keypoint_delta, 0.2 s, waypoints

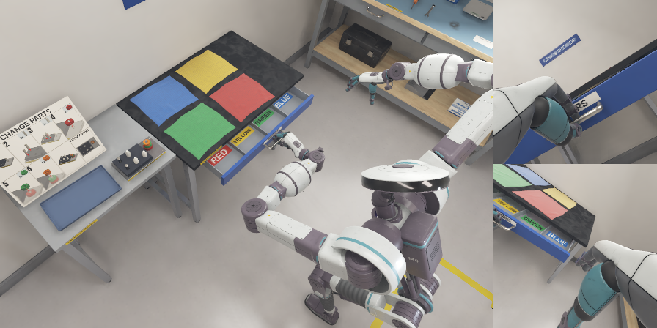R 681 1200 1221, 0 100 0, -75 0 66, 119, tips 21 -14 152, 30 130 154, 6 130 155. L 269 1406 1051, -53 70 47, 54 71 -46, 4, tips 22 -47 152, 29 -71 153, 6 -72 154. Base. Camera 2158, 6 84 54, 100 -7 0

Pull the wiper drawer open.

R501499499499500500499500500t500500500 L518496485497497502502503497t503476490i500515494m500507497
